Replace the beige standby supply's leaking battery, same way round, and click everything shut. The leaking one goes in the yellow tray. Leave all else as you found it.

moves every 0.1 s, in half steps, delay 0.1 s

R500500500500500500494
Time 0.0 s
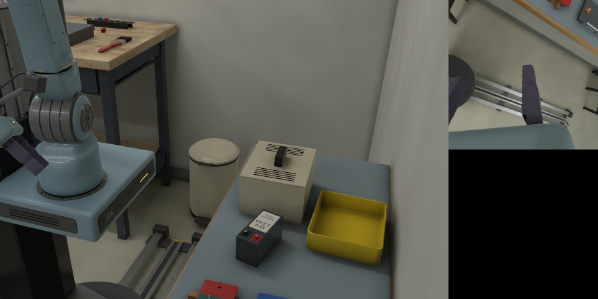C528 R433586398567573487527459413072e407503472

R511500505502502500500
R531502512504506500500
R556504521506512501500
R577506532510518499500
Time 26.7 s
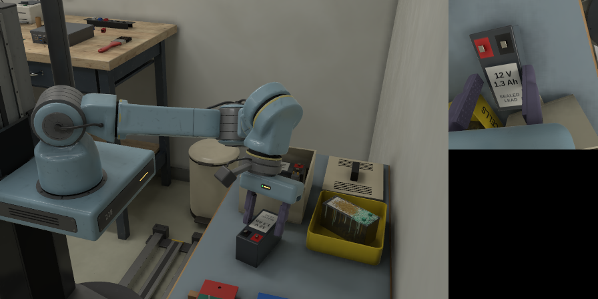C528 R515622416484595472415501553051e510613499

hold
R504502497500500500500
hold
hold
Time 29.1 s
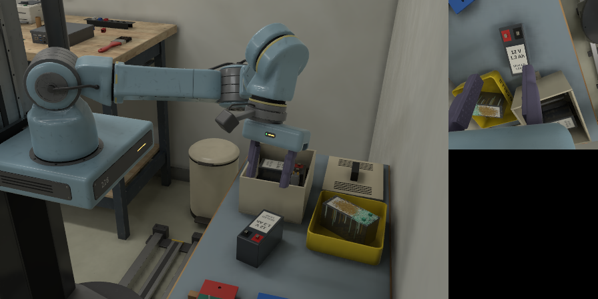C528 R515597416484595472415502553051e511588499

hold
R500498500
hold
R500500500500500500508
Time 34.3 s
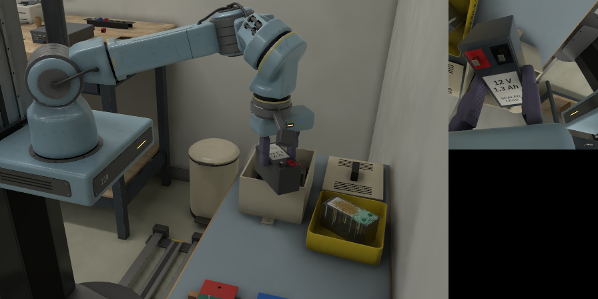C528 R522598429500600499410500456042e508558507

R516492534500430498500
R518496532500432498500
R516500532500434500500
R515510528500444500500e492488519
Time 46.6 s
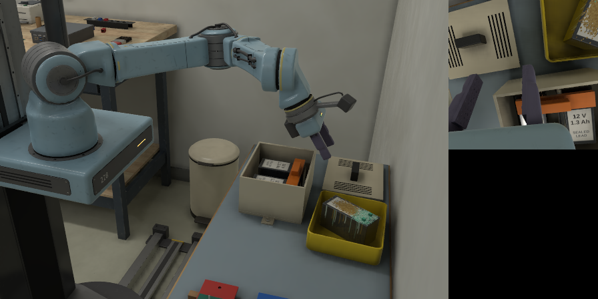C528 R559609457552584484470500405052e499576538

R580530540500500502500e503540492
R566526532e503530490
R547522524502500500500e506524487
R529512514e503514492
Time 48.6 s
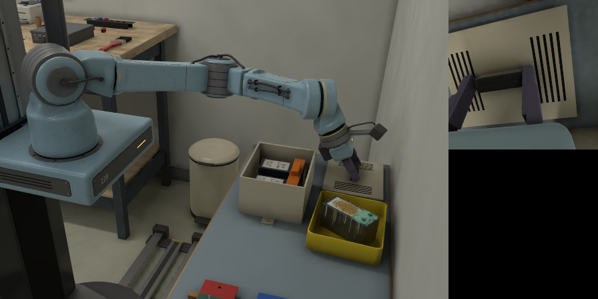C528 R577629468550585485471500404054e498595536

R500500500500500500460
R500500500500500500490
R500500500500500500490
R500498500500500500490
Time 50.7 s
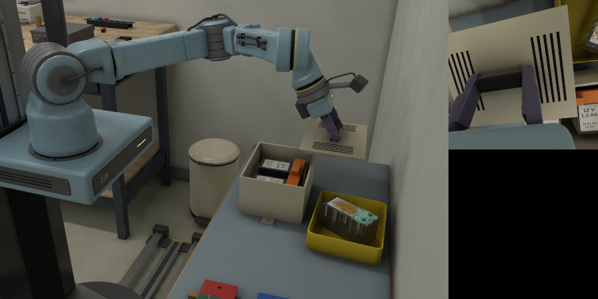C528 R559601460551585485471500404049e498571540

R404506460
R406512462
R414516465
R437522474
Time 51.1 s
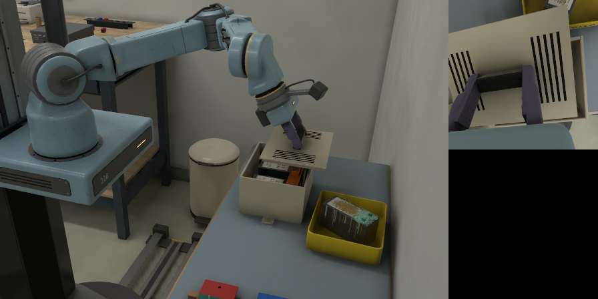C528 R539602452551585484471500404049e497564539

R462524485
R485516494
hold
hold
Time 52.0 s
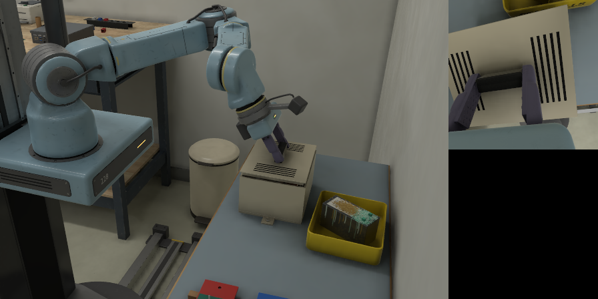C528 R531608449550585484471500404049e498564537

R502516498e504520500
R502518498498500500500e501520504
R504524497496500503500e501530504
R504532497493500505500e501540506
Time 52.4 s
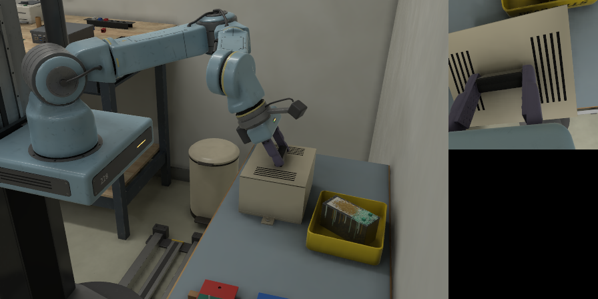C528 R532609449551585484471500404049e499567537

R506532497e499536506
hold
hold
hold
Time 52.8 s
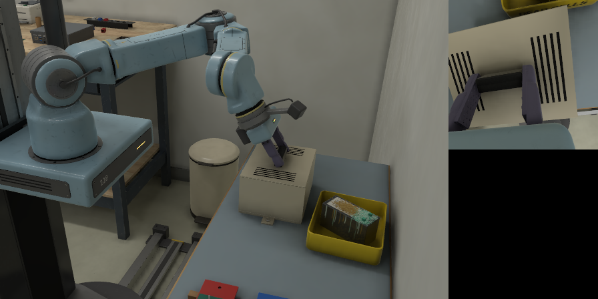C528 R532610449551584484471500404049e499567537

R502514498498500504500
R500500500500500502500
R500496500
hold
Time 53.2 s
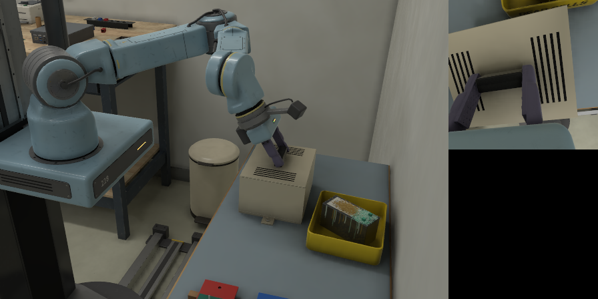C528 R532609449551584484471500404049e498566537

hold
R500496500500500502513
hold
hold
hold
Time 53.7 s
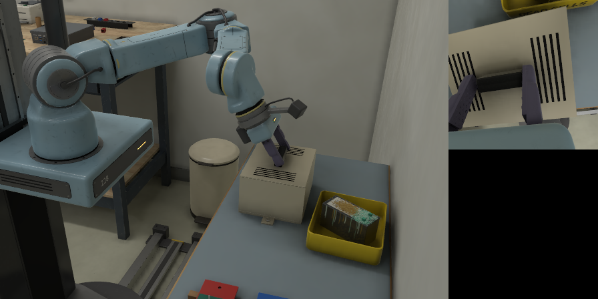C528 R532609448551585484471500404062e498566537

hold
hold
R496494500
R490484499
R480466501
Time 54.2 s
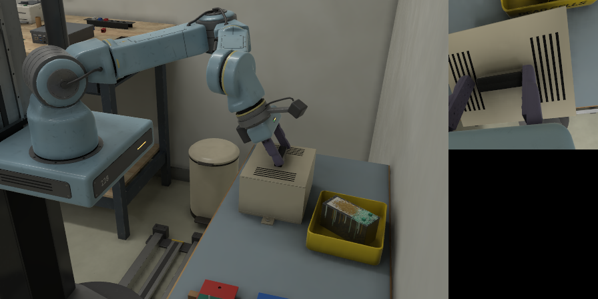C528 R531608448550585484471499404062e498565537

R469448508502500500500
R460432513502500500510e476434513
R456428515
R462438513
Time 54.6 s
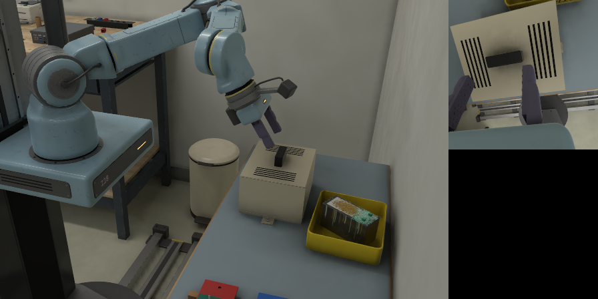C528 R525598450551585485471500404064e495554538

R470452510
R483472506
hold
hold
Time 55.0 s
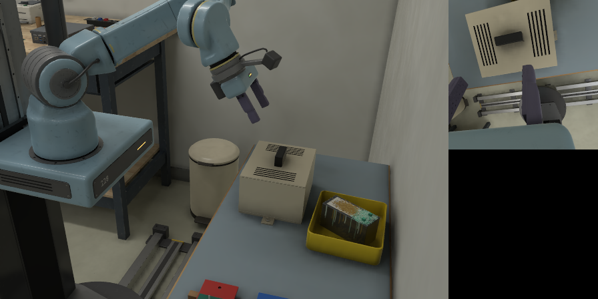C528 R518587452550585485471500404072e489543541

hold
R500500500
hold
hold
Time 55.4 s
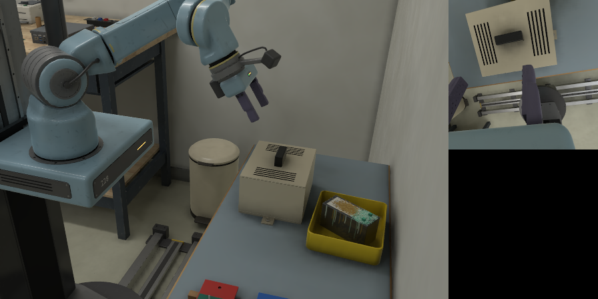C528 R518587452550585485471500404072e489543541

hold
hold
hold
hold
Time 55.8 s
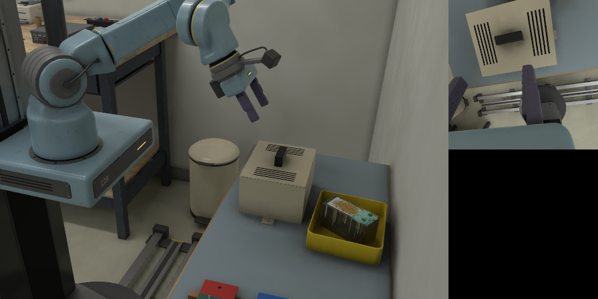C528 R518587452550585485471500404072e489543541

done
